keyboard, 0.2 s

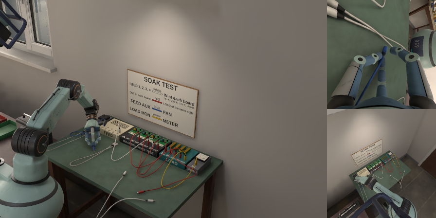R -375 1104 1713, 17 62 -77, -78 -39 -49, 15, tips 0 -7 146, 27 15 150, -7 5 146. Base. Camera 1131, 1 45 89, 100 -3 0

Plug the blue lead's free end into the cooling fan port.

> x9 index -5 -4 -1
